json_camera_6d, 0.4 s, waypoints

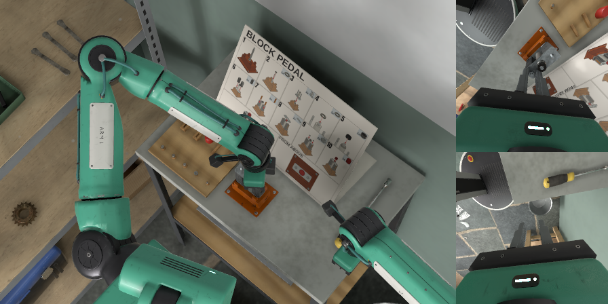R 276 237 1684, 5 40 91, 65 -71 27, 29. L 71 68 1848, 7 40 91, 10 -91 39, 16. Base. Camera 1857, -7 -40 -91
{"right": {"position": [0.276, 0.237, 1.684], "rotation": [-0.755, -0.583, 0.300, 0.654, -0.706, 0.271], "gripper": 0.029}, "left": {"position": [0.071, 0.068, 1.848], "rotation": [-0.992, -0.068, 0.103, 0.103, -0.913, 0.394], "gripper": 0.016}, "base": [0.000, 0.000, 0.000]}

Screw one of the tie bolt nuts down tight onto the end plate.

{"right": {"position": [0.276, 0.237, 1.684], "rotation": [-0.755, -0.583, 0.301, 0.654, -0.706, 0.272], "gripper": 0.029}, "left": {"position": [0.070, 0.062, 1.834], "rotation": [-0.983, 0.184, -0.008, -0.171, -0.896, 0.409], "gripper": 0.016}, "base": [0.000, 0.000, 0.000]}
